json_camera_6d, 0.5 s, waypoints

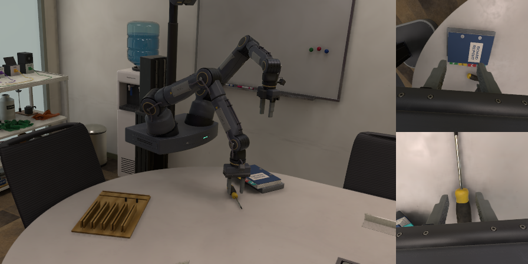R 164 258 1851, -5 95 30, -98 1 -20, 46. L 323 -89 1991, -5 95 30, 52 29 -81, 52. Base. Camera 836, 5 -95 -30
{"right": {"position": [0.164, 0.258, 1.851], "rotation": [0.198, 0.307, -0.931, -0.979, 0.014, -0.204], "gripper": 0.046}, "left": {"position": [0.323, -0.089, 1.991], "rotation": [0.855, -0.113, 0.506, 0.516, 0.287, -0.807], "gripper": 0.052}, "base": [0.000, 0.000, 0.000]}

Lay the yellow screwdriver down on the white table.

{"right": {"position": [0.167, 0.191, 1.830], "rotation": [0.198, 0.307, -0.931, -0.979, 0.014, -0.203], "gripper": 0.046}, "left": {"position": [0.323, -0.089, 1.992], "rotation": [0.855, -0.113, 0.506, 0.516, 0.287, -0.807], "gripper": 0.052}, "base": [0.000, 0.000, 0.000]}
